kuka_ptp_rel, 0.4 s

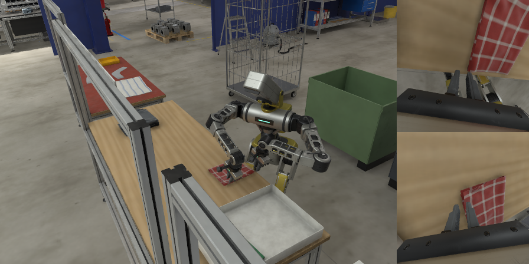R joints 102 -1 -113 63 -68 99 84, 459 -38 863, -22 -34 -92, -39 -83 40, 16. L joints 80 37 -80 126 -87 85 -117, 300 50 868, -11 -23 -97, -43 -87 26, 16. Torso joints 316. Base. Camera 1635 636 1977, -69 -51 -51, -56 82 -6

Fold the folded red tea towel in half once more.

R: PTP_REL {A1 0.55, A2 0.63, A3 0.58, A4 1.03, A5 0.30, A6 -0.31, A7 0.41}
